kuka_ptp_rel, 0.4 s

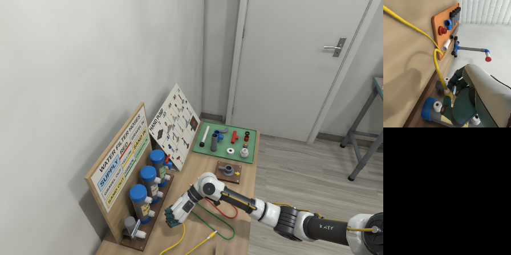R joints 26 24 82 67 -67 -114, 618 -288 91, 77 1 -64, -1 100 0, 3, tips 15 34 106, 19 58 109, 7 45 62, -10 43 56, -22 42 51. Torso joints 341. Base. Camera 391 144 1001, 20 -72 -67, -96 -27 -1

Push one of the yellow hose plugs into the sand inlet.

PTP_REL {A1 1.70, A2 -0.96, A3 -2.72, A4 -1.57, A5 -1.02, A6 0.26}
GRIP(0.0)
SET_thumb({thumb_x -1.0, thumb_y 0.4, thumb_z -0.4})
SET_index({index_x 0.5, index_y -1.0, index_z -0.2})
